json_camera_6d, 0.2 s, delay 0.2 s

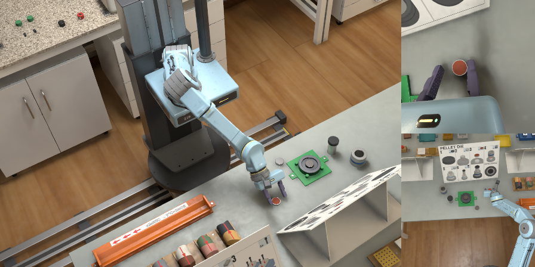R 248 235 1868, 40 90 14, -87 43 -25, 48. Camera 1649, -8 -62 -78
{"arm": {"position": [0.248, 0.235, 1.868], "rotation": [0.286, 0.021, -0.958, -0.869, 0.428, -0.250], "gripper": 0.048}}

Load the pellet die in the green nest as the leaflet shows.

{"arm": {"position": [0.251, 0.238, 1.874], "rotation": [0.281, 0.017, -0.960, -0.868, 0.431, -0.246], "gripper": 0.035}}
